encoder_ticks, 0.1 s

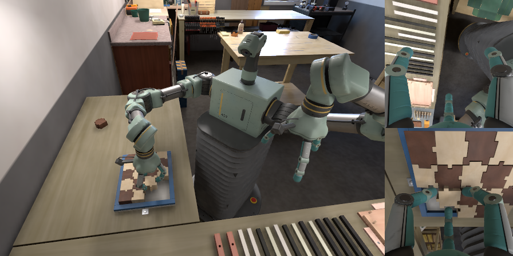R joints 92 16 -78 78 -138 129 -4, 559 -63 58, 1 -1 -100, -94 -34 -1, 53, tips 0 -35 147, 32 19 146, -26 14 146. L joints 151 57 -107 110 -105 145 -92, 318 311 290, 0 0 -100, 0 -100 0, 142, tips 0 82 147, 71 -41 147, -71 -41 147. Torso joints 251. Base. Camera 802 347 703, -58 -49 -64, -66 75 3
3096,2227,1163,2934,474,3520,1997,53,0,-35,147,32,19,146,-26,14,146,3768,2695,831,3296,856,3702,1005,142,0,82,147,71,-41,147,-71,-41,147,251,0,0,2048

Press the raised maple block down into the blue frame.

3112,2211,1162,2904,486,3527,1983,64,0,-40,147,35,20,146,-33,19,146,3768,2696,831,3297,856,3702,1004,142,0,82,147,71,-41,147,-71,-41,147,251,0,0,2048
